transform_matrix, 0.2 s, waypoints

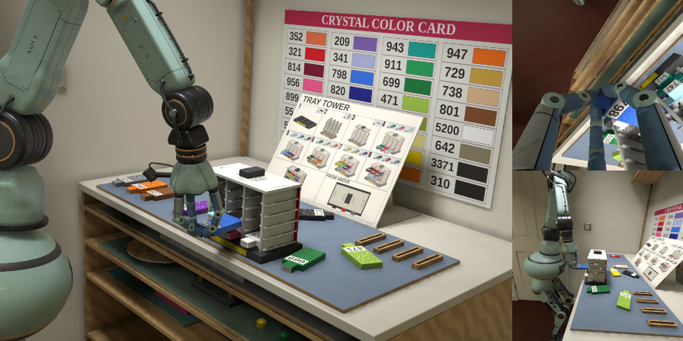R 233 -270 75, 12 1 -99, 99 12 12, 13, tips 0 -8 143, 17 6 146, -17 7 146. Base. Camera -471 -1240 527, 64 73 -26, 76 -65 5
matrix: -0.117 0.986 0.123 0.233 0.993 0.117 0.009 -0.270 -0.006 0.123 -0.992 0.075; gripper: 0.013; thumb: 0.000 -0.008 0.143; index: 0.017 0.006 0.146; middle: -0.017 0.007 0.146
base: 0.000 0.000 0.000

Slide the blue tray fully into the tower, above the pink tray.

matrix: -0.102 0.987 0.123 0.236 0.995 0.102 0.007 -0.267 -0.006 0.123 -0.992 0.075; gripper: 0.000; thumb: 0.000 0.002 0.137; index: -0.014 -0.003 0.128; middle: 0.013 -0.002 0.128
